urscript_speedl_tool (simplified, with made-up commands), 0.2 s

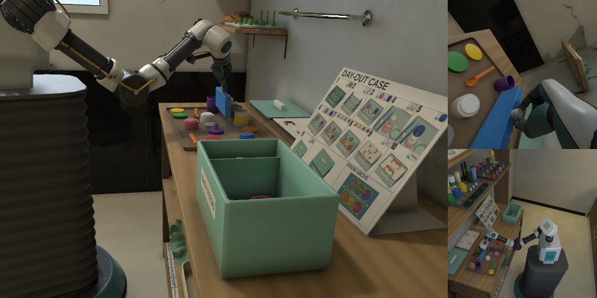R 11 271 1421, 33 92 23, -27 -14 95, 5, tips 15 32 124, 16 59 126, 7 45 63, -10 43 56, -22 42 51. Base. Camera 1186, 2 34 94, 100 -4 0

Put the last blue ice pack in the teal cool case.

speedl(in_tool([-0.044, 0.016, -0.109, 0.00, 0.00, 0.00]), a=5)
rq_move(255)
set_thumb([0.000, 0.000, 0.000])
set_index([0.000, 0.000, 0.000])
set_middle([0.000, 0.000, 0.000])
set_ring([0.000, 0.000, 0.000])
set_little([0.000, 0.000, 0.000])
set_base([0.000, 0.000, 0.00])
